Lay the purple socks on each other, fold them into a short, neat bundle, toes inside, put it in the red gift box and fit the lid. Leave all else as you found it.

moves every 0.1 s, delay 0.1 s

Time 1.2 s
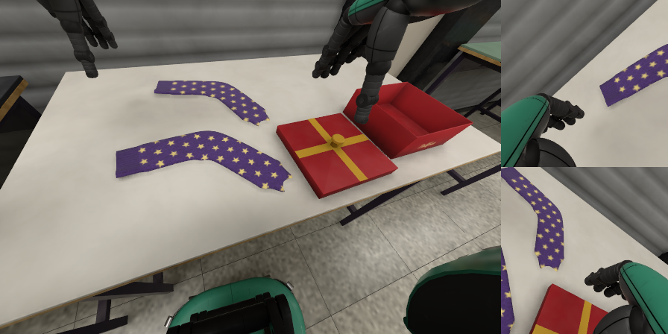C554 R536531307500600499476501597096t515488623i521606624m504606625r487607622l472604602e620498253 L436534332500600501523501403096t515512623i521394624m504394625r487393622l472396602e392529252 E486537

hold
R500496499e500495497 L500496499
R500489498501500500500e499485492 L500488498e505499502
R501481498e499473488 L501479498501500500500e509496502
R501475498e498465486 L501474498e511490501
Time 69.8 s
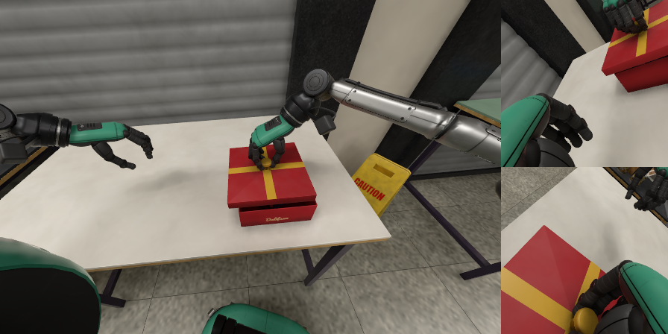C545 R507580329500600500401500490014t515529624i521559626m504558625r487552621l473554609e590538275 L424572331521597515423526442034t515478625i521429625m504429625r488429622l472427609e377555233 E515537

R507502500
hold
hold
hold
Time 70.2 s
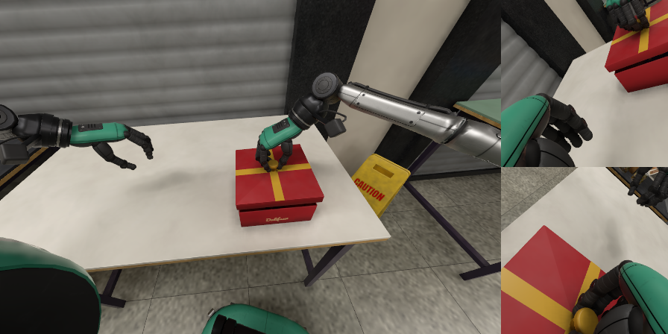C545 R511581330500600500401500490014t515529624i521559626m504558625r487552621l473554609e592539274 L424572331521597515423526442034t515478625i521429625m504429625r488429622l472427609e377555233 E515537

hold
R498500499
R496502499499499500500
R496504500499498500500
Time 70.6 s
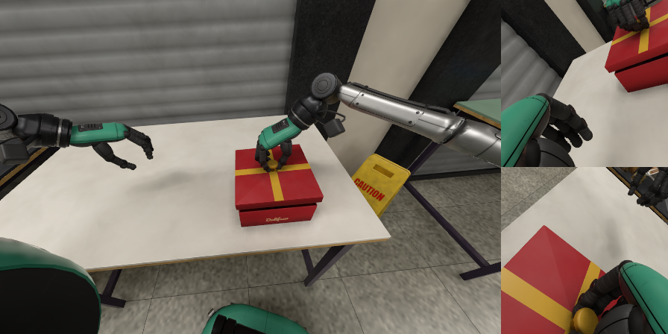C545 R510581330500600500401500490014t515530624i521559626m504558625r487552621l473554609e592539274 L424572331521597515423526442034t515478625i521429625m504429625r488429622l472427609e377555233 E515537

R498504500
R500504499
R501504498500500500500
R503503498
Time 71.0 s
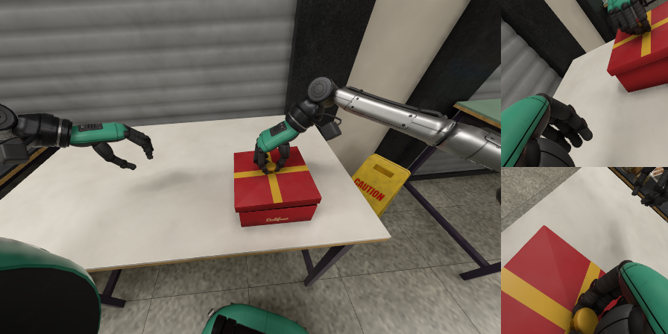C545 R510583329500600499401500488014t515530624i521559626m504558625r487552621l473554609e591540275 L424572331521597515423526442034t515478625i521429625m504429625r488429622l472427609e378555233 E515537

R503502497
R503503498
R502504498501500501500
R501505499501500502500t502511497m500497499
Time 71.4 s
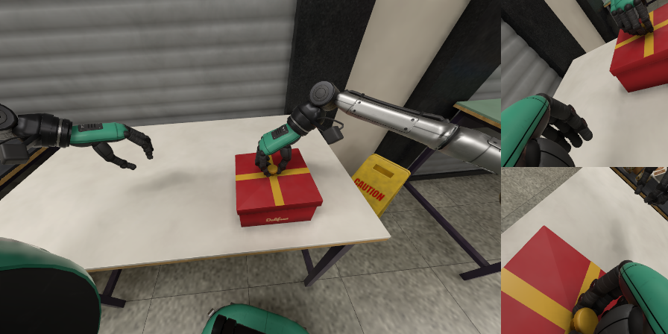C545 R511585329500600499401500488014t515530624i521559626m504558625r487552621l473554609e592541274 L424572331521597515423526442034t515478625i521429625m504429625r488429622l472427609e377555233 E515537

R500505500501500502500
R500505500502500502500
R500505500
R500505500501500501500
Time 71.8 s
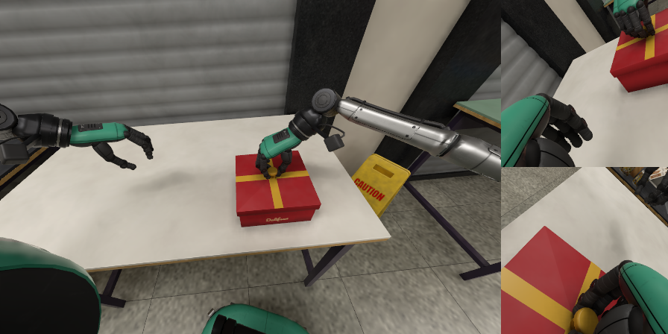C545 R511587329497600501401497488013t515530624i521559626m504558625r487552621l473554609e593543273 L424572331521597515423526442034t515478625i521429625m504429625r488429622l472427609e377555233 E515537

R499506500
R500505499
R500505499
R500505500
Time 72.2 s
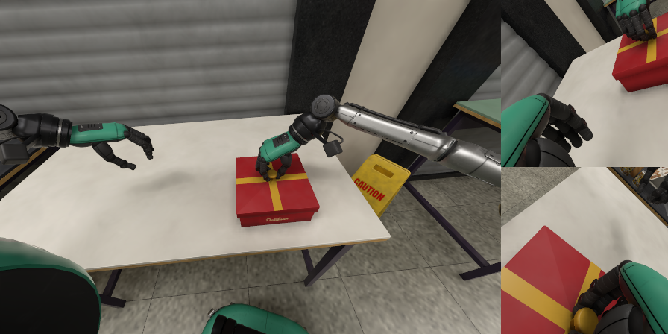C545 R511590329496600502401496488013t515530624i521559626m504558625r487552621l473554609e594544272 L424572331521597515423526442034t515478625i521429625m504429625r488429622l472427609e377555233 E515537

R500506500
R500500500500500500500
hold
hold
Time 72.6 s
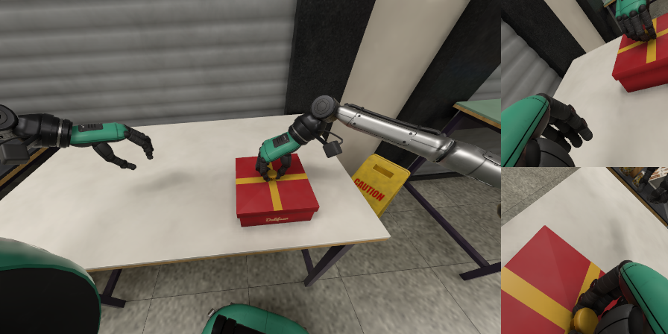C545 R510590329496600502401496488013t515530624i521559626m504557625r487552621l473554609e593545273 L424572331521597515423526442034t515478625i521429625m504429625r488429622l472427609e377555233 E515537

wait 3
Rt501509498
Rt500504499i500497499m500499499
Rt500499500i500501500m500501500
Rr500501500l500501500
Rt500498500i500502500m500502500r500502500l500502500
Rt500498500i500503500m500503500r500503500l500503500
Rt500496500i500505500m500504500r500505500l500505500
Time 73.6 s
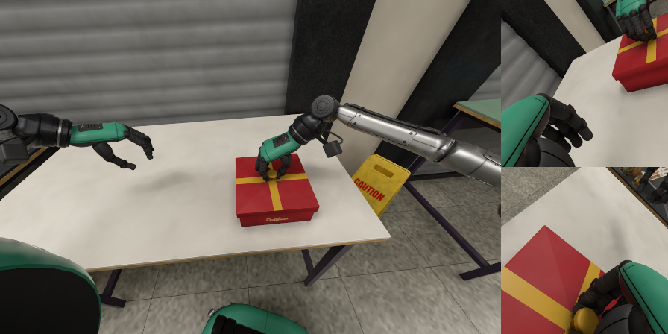C545 R510590329496600502401496488016t515528624i521560626m504559625r487553621l473555609e593545272 L424572331521597515423526442034t515478625i521429625m504429625r488429622l472427609e377555233 E515537

Rt500489500i500513499m500512500r500510500l500512500
Rt500483500i499519499m500513500r500521500l500520500
Rt500483500i500513499m500511500
Rt500487500i500504500
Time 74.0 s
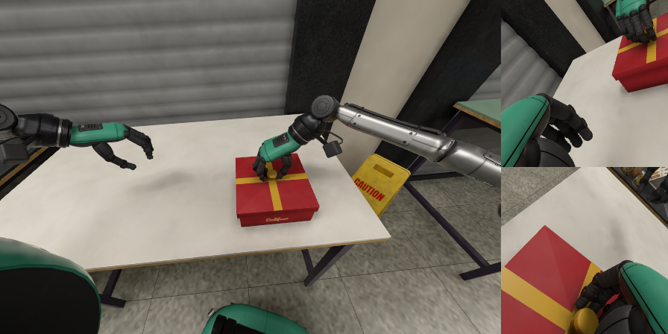C545 R510590329496600502401496488036t515520624i521572625m504570625r487565622l473567610e594545272 L424572331521597515423526442034t515478625i521429625m504429625r488429622l472427609e378555233 E515537

Rt500492500l500504500
Rl500502500
R500492500t500498500i500499500
R500480500t500500501
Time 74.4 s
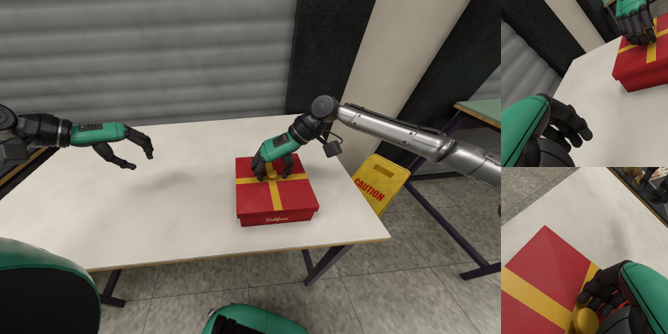C545 R510590329496600502401496488052t515508624i521577625m504575625r487576621l473578610e594545272 L424572331521597515423526442034t515478625i521429625m504429625r488429622l472427609e378555233 E515537

R503469500t500506501
R507462500t500509500
R515464502t500509500e506484497
R523471503e509485495
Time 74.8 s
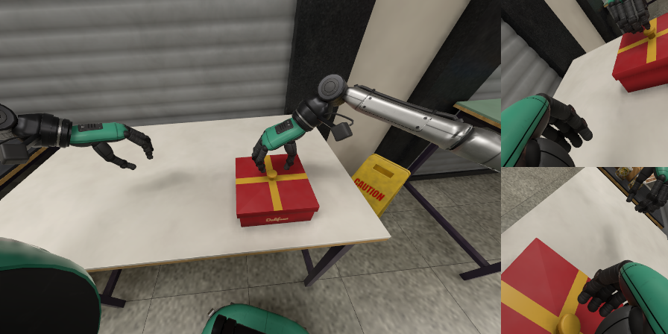C545 R512578329496600502401496488048t515512624i521576625m504575625r487576621l473578610e594540272 L424572331521597515423526442034t515478625i521429625m504429625r488429622l472427609e378555233 E515537

R526478502
R523483501
R518487502
R513491501
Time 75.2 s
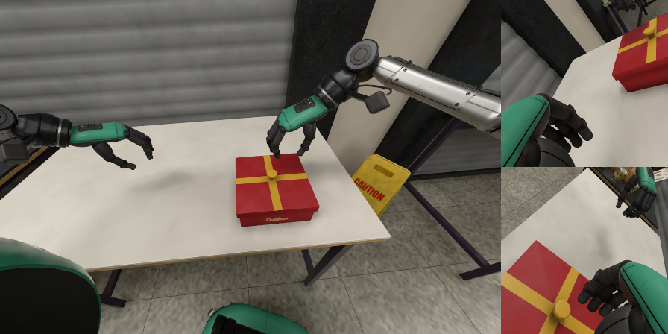C545 R522568330496600502401496488043t515518624i521576625m504575625r487576621l473578610e598536270 L424572331521597515423526442034t515478625i521429625m504429625r488429622l472427609e377555233 E515537

R507495500
hold
R500499500
hold
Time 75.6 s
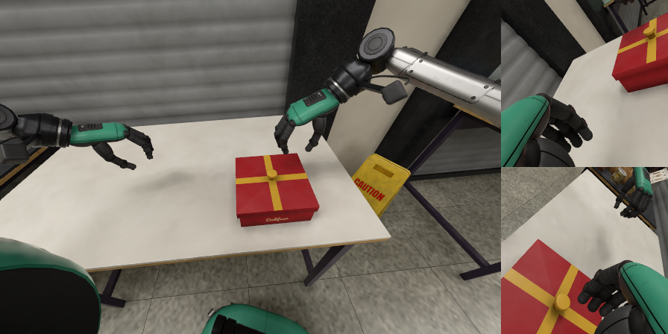C545 R525566330496600502401496488043t515518624i521576625m504575625r487576621l473578610e600535269 L424572331521597515423526442034t515478625i521429625m504429625r488429622l472427609e377555233 E515537

hold
hold
hold
hold
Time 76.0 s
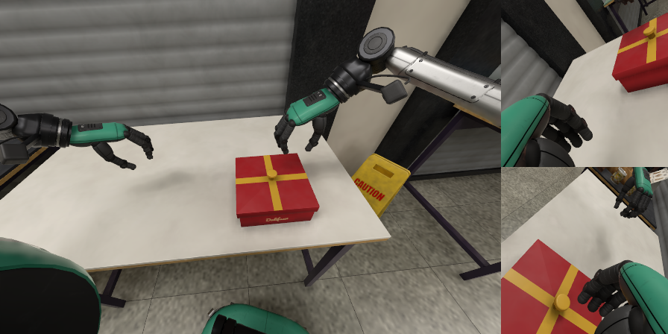C545 R525565330496600502401497488043t515518624i521576625m504575625r487576621l473578610e599535269 L424572331521597515423526442034t515478625i521429625m504429625r488429622l472427609e377555233 E515537

hold
hold
hold
hold
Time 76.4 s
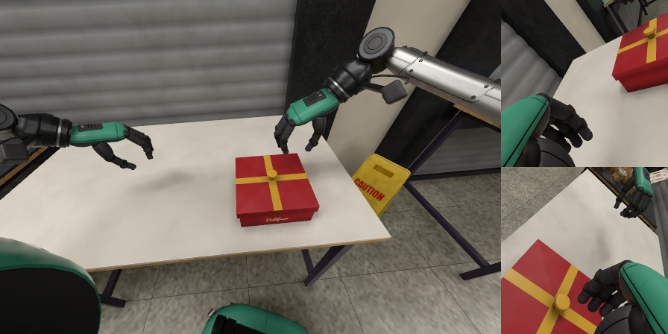C545 R525565330496600502401497488043t515518624i521576625m504575625r487576621l473578610e599535269 L424572331521597515423526442034t515478625i521429625m504429625r488429622l472427609e377555233 E515537

done
